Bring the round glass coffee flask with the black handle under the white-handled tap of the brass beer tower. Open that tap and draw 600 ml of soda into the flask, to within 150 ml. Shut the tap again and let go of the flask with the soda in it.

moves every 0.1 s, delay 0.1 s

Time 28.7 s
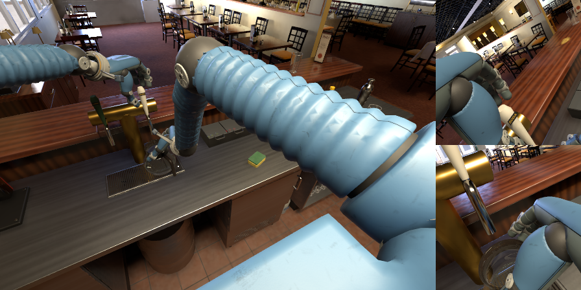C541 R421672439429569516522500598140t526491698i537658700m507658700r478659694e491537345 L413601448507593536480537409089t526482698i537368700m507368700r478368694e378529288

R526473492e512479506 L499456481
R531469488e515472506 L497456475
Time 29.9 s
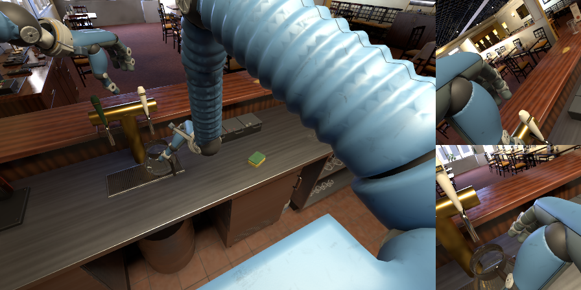C541 R444649417430569517523499597140t526491698i537658700m507658700r478659694e495506340 L408575425507593537480538410089t526482698i537368700m507368700r478368694e365500269

R507492484
R504495491
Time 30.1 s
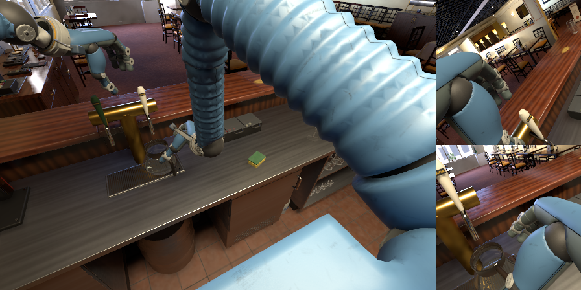C541 R446648414430569517522499597140t526491698i537658700m507658700r478659694e496503339 L408574424507593537480537409089t526482698i537368700m507368700r478368694e364499268

hold
R501498499
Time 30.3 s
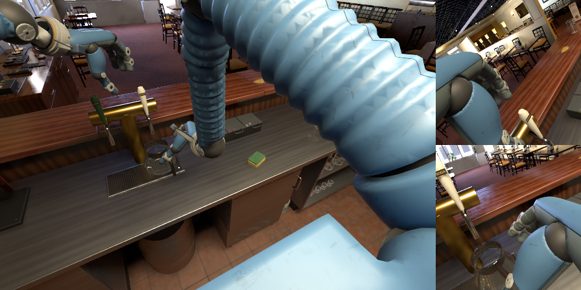C541 R446647413429569516522500598140t526491698i537658700m507658700r478659694e496502339 L408575424507593536480537409089t526482698i537368700m507368700r478368694e364499268

hold
L502498497
